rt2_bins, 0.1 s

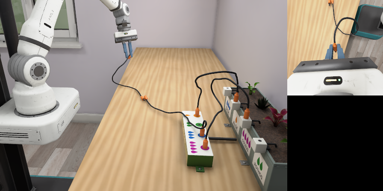R 375 388 144, 19 -30 -93, -94 -32 -9, 12. Base. Camera 544 -823 464, -7 91 -41, 100 8 0

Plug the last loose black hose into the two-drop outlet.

0 129 109 129 122 125 131 255 128 128 128
